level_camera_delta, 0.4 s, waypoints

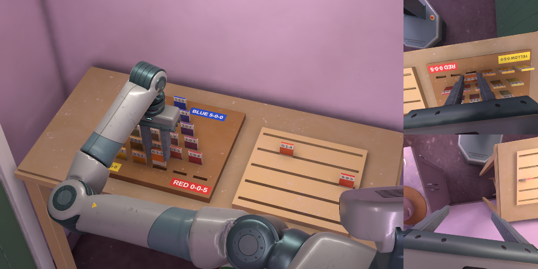R 643 1075 993, 0 100 0, -81 0 59, 128. L -157 1222 1102, 1 100 -1, -94 1 33, 37. Base. Camera 1316, -2 72 69, 100 3 0

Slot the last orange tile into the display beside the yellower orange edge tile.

R500500500 L499509500500500500491 B500500500
